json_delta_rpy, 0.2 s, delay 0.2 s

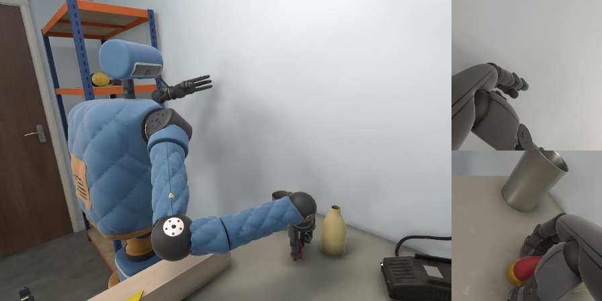R 259 -551 28, 0 0 -100, 90 43 0, 48, tips 17 14 124, 26 79 124, 6 79 124, -13 40 67. L 413 80 516, 14 -98 14, -97 -17 -17, 96, tips 17 13 122, 29 -106 124, 6 -107 125, -18 -107 121. Camera -316 -900 522, 64 72 -27, 74 -67 -5

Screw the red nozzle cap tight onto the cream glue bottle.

{"right": {"position": {"x": 0.3, "y": 0.5, "z": -0.2}, "grip": 0.47, "thumb": {"thumb_x": -0.1, "thumb_y": 3.3, "thumb_z": 0.0}, "index": {"index_x": 0.2, "index_y": -3.2, "index_z": 0.0}, "middle": {"middle_x": 0.0, "middle_y": -2.2, "middle_z": 0.0}}}
